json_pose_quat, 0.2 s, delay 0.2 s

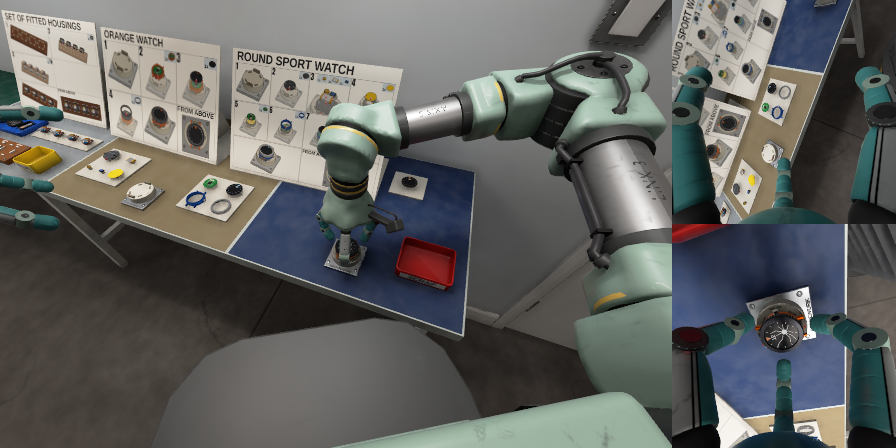R 425 -84 51, 0 0 -100, -26 96 0, 62, tips 0 -42 147, 33 19 147, -33 19 147. L 459 336 254, 35 -72 -59, -94 -28 -21, 142, tips 0 82 147, 71 -41 147, -71 -41 147. Base. Camera 103 -12 498, 64 -10 -76, -16 -99 0
{"right": {"position": [0.425, -0.084, 0.051], "rotation": [0.002, 0.133, -0.991, 0.000], "gripper": 0.062, "thumb": [0.000, -0.042, 0.147], "index": [0.033, 0.019, 0.147], "middle": [-0.033, 0.019, 0.147]}, "left": {"position": [0.459, 0.336, 0.254], "rotation": [0.187, 0.687, -0.569, 0.411], "gripper": 0.142, "thumb": [0.000, 0.082, 0.147], "index": [0.071, -0.041, 0.147], "middle": [-0.071, -0.041, 0.147]}, "base": [0.000, 0.000, 0.000]}

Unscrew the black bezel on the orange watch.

{"right": {"position": [0.425, -0.084, 0.049], "rotation": [0.001, 0.133, -0.991, -0.001], "gripper": 0.061, "thumb": [0.000, -0.037, 0.146], "index": [0.032, 0.018, 0.147], "middle": [-0.032, 0.018, 0.147]}}
